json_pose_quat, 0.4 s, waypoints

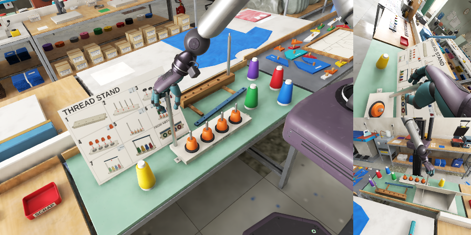R 476 311 217, 0 -1 -100, 37 93 -1, 30, tips 15 24 124, 24 69 125, 6 69 125, -10 40 66, -22 39 60. Base. Camera -110 528 690, 71 -29 -64, -46 -88 -11
{"arm": {"position": [0.476, 0.311, 0.217], "rotation": [0.002, 0.188, 0.982, -0.005], "gripper": 0.030, "thumb": [0.015, 0.024, 0.124], "index": [0.024, 0.069, 0.125], "middle": [0.006, 0.069, 0.125], "ring": [-0.010, 0.040, 0.066], "little": [-0.022, 0.039, 0.060]}, "base": [0.000, 0.000, 0.000]}

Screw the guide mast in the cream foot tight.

{"arm": {"position": [0.479, 0.310, 0.219], "rotation": [-0.003, -0.260, 0.966, -0.002], "thumb": [0.015, 0.025, 0.124], "little": [-0.021, 0.039, 0.059]}}
